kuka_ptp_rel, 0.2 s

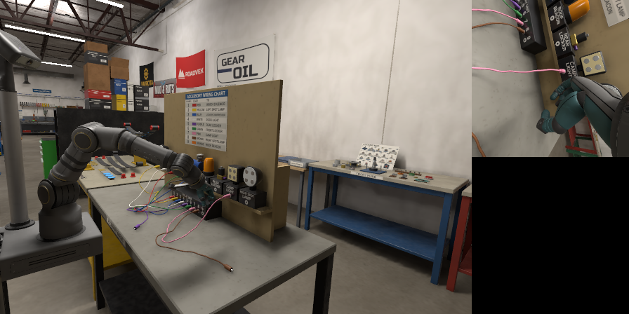R joints 63 32 23 82 33 45 -102, 503 -319 1051, 22 -27 -94, 86 51 5, 14, tips 14 21 90, 14 59 92, 5 37 62. Torso joints 582. Base. Camera -13 -1074 1383, 64 76 -15, 77 -64 4

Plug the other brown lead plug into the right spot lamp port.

PTP_REL {A1 -1.10, A2 4.00, A3 -3.96, A4 -5.90, A5 -1.93, A6 -2.08, A7 4.88}
GRIP(14.3)
